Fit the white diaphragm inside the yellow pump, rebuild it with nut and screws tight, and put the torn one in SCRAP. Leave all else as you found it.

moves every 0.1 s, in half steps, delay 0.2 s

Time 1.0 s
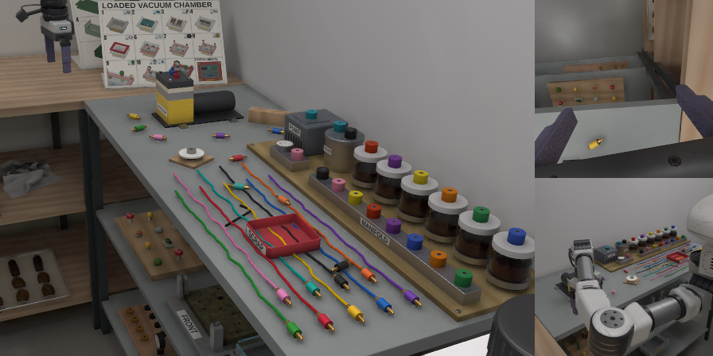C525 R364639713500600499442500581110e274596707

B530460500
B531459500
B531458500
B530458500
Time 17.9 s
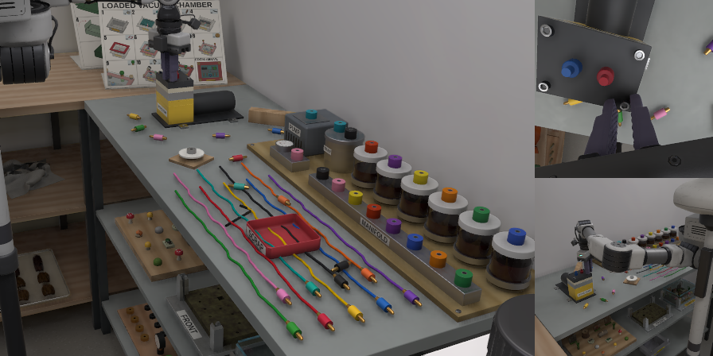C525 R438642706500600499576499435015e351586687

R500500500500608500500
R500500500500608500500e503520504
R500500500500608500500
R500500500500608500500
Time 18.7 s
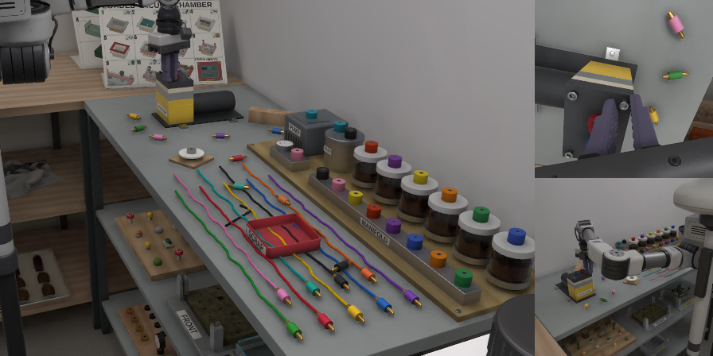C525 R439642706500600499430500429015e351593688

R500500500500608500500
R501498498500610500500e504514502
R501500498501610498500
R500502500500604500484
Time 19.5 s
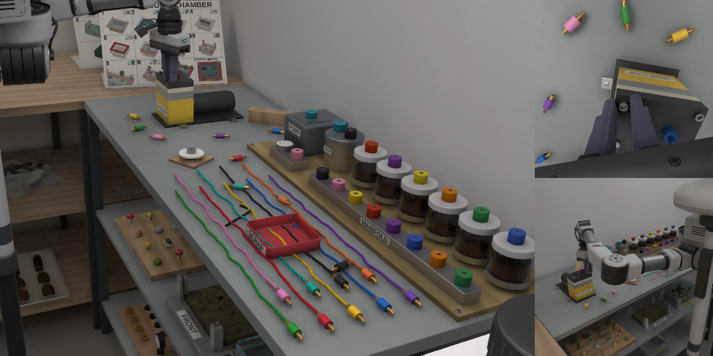C525 R439643706500600499426501568015e352598689

R500500500500436500500
R500500500500406500500
R500498500500394500500
R500498500500390500500
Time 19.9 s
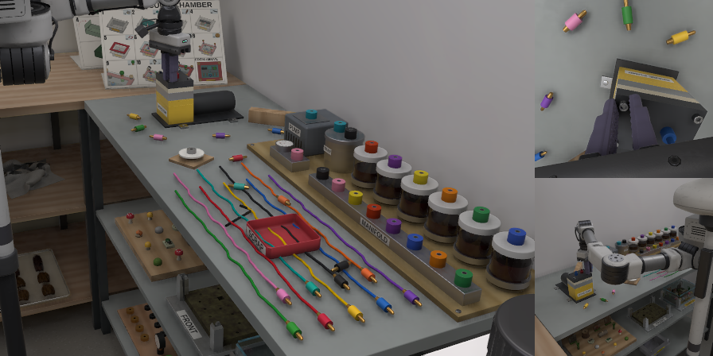C525 R439643706500600499416500554009e352597689

R500498500500390500500e500496500
R500498500500390500500
R500498500500390500500
R500498500500390500500
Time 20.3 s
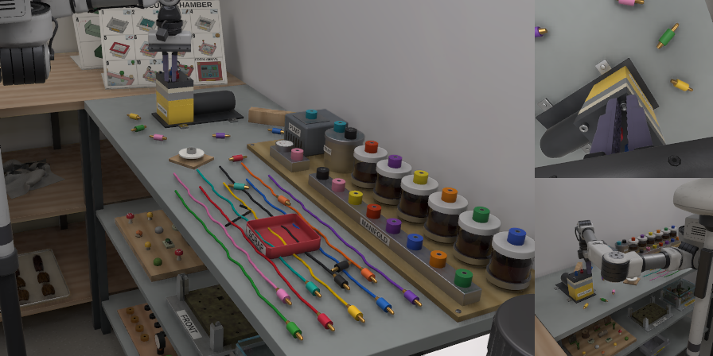C525 R439643706500600499403500477008e352595689

R499498502500390500500
R499498502500388500500
R500498500500388500500
R500498500500390500500
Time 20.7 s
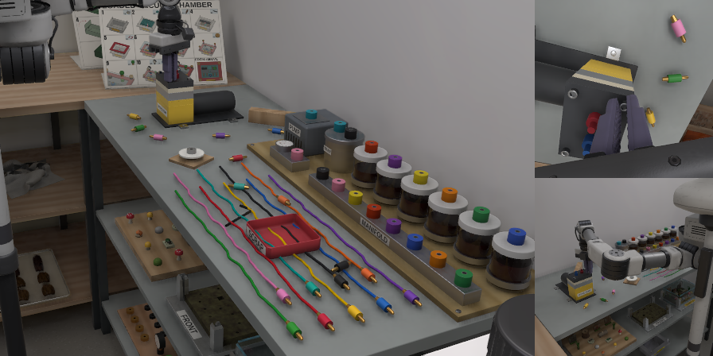C525 R439643706500600499451499413008e352592688

R500498500500390500500
R500498500500390500500
R500498500500390500500
R500498500500390500500
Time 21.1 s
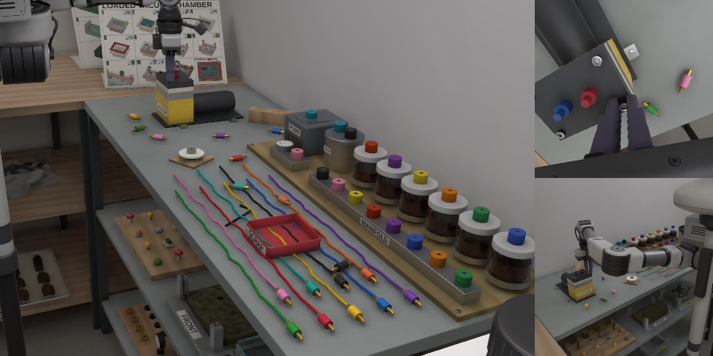C525 R439643706500600499532499405008e351589688

R500498500500390500500
R500498500500390500500
R500498500500390500500
R500498500500390500500
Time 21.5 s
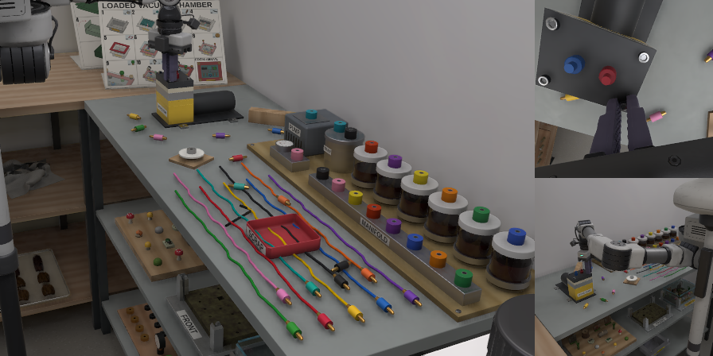C525 R439643706500600499591500459008e351585687

R500498500500390500500e498482495
R500498500500390500500
R500498500500390500500
R500498500500394500510
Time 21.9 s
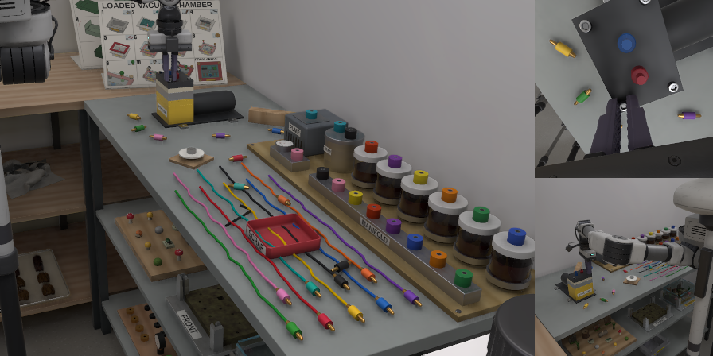C525 R439643706500600499592501540008e352580686

R500498500500416500507
R500498500501442498500
R500498500500470500500
R499500502500490500500
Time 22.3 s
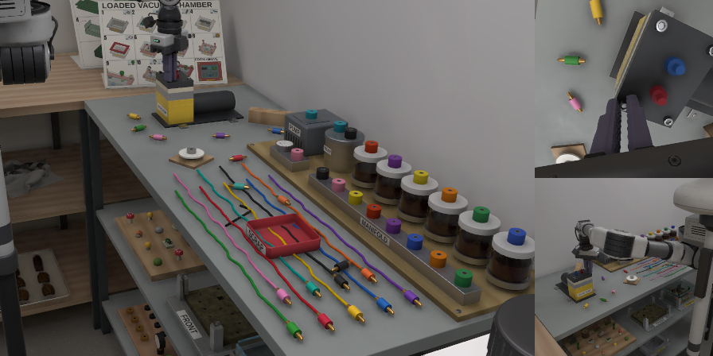C525 R439643706500600499540501591008e352575685

hold
R500500500
hold
hold
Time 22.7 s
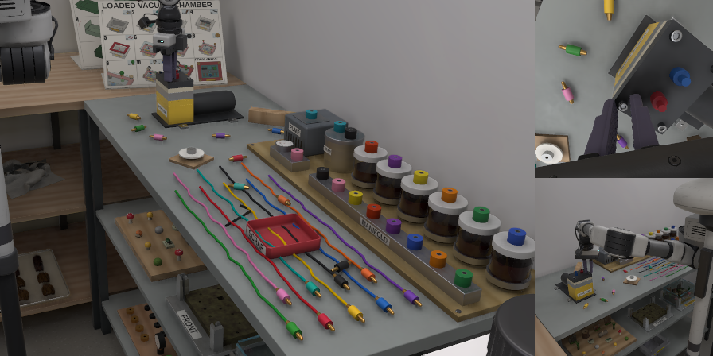C525 R439642706500600499527501596015e352574684

hold
R500500500500528500500
R500500500500558500500
R500500500500584500500
R500500500500602500500e495530509
R500502500500610500500
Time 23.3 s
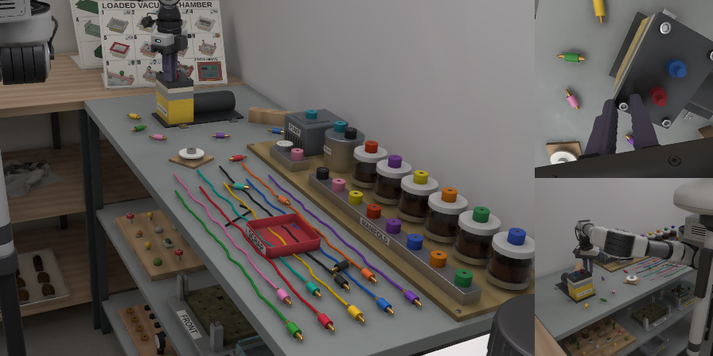C525 R439642706500600499547500588015e352575685

R500502500502610501500
R500500500502610501500
R500500500500610500500
R500500500500610500500
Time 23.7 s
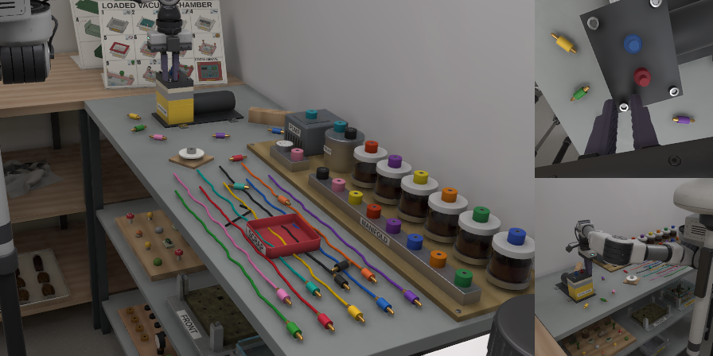C525 R439643706500600499596500529015e351581686

R500500500500610500500e497530505
R500500500500610500500
R500502500500610500500
R500500500500612500500
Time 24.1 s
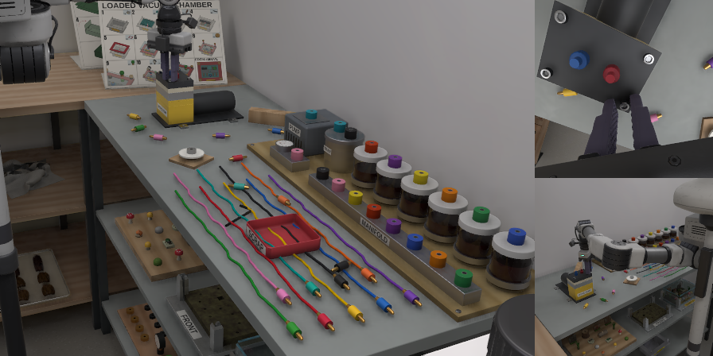C525 R439642706500600499586499449015e351586687

R500500500500612500500
R500500500500610500500
R500500500500610500500
R501500498500610500500
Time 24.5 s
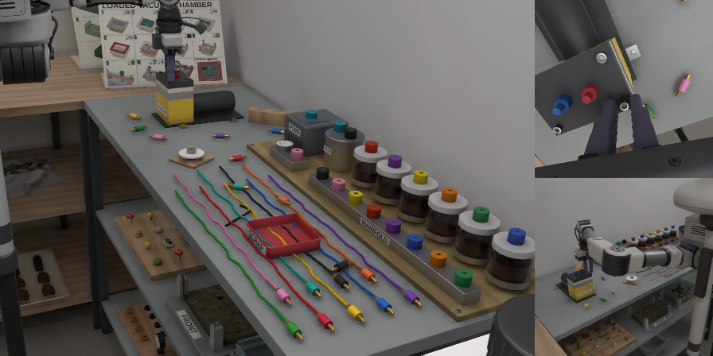C525 R439642706500600499520499402015e351590688

R501500498500610500500
R500500500500612500500
R500500500500612500500
R500500500500610500500e499518502
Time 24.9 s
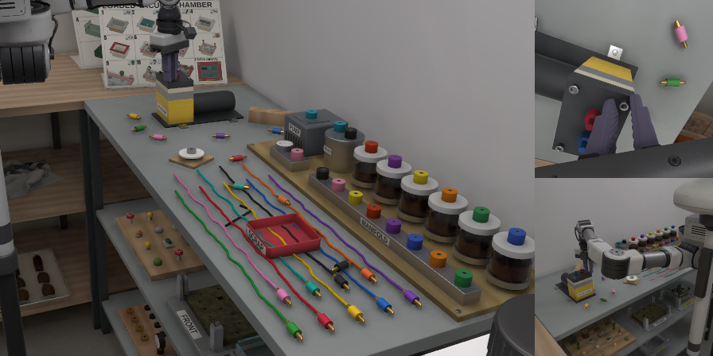C525 R439642706500600499441499419015e351592688

R500500500501610498500
R500500500501610498500
R500500500502610501500
R500500500502610501500
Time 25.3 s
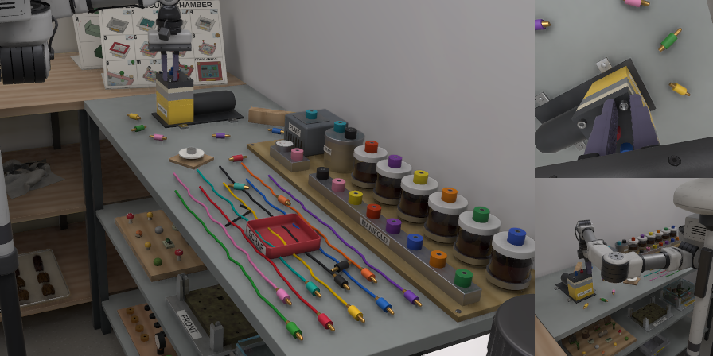C525 R439642706500600499401500489015e351596689

R500500500500606500484
R500500500500578500500
R500500500500544500500
R500500500500506500500
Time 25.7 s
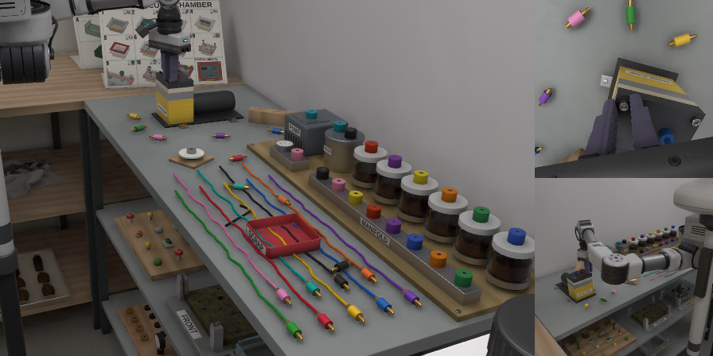C525 R439642706500600499424501565015e352597689

R500500500500472500500
R500500500500434500500e500500500
R500500500500404500500
R500500500500392500500
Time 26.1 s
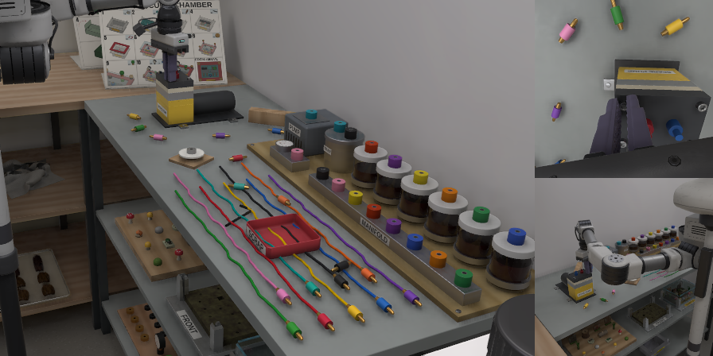C525 R439642706500600499430501571008e352597689

R500500500500390500500
R500500500500388500500
R500500500498388499500
R500500500498388499500
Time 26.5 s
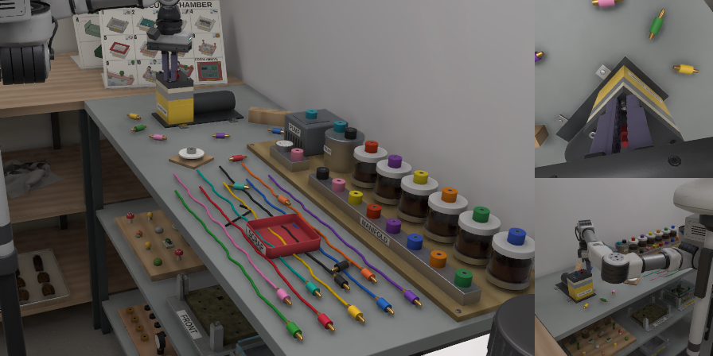C525 R439642706500600500400500503008e352596689

R500500500500390500500
R500500500500390500500
R500500500498388499500
R500500500498388499500
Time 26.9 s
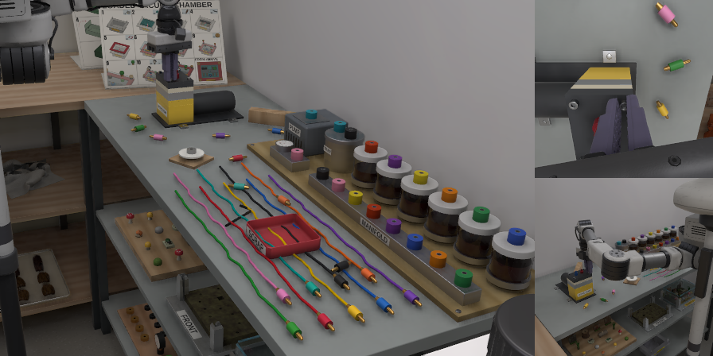C525 R439642706500600500431500428008e351593688

R500500500500388500500e496492498
R500500500500388500500
R500500500498390499500
R500500500498390499500
